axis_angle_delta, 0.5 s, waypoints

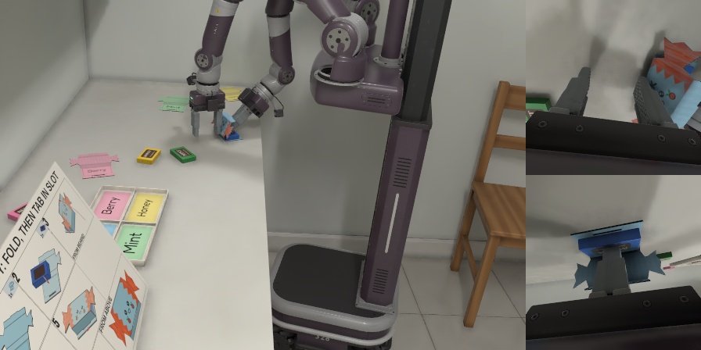R 375 81 34, 55 47 -69, -64 77 1, 0. L 438 133 27, 1 0 -100, -76 -65 -1, 59. Base. Camera -63 1649 712, 18 -87 -46, -97 -24 7

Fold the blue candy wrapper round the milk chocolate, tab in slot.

right position: -0.1 -0.2 -0.8; rotation: -0.61 0.79 -0.02 1.1
left position: 0.9 0.8 1.0; rotation: -0.06 0.99 -0.10 0.5; gripper: 5.9
base: 0.0 0.0 0.0
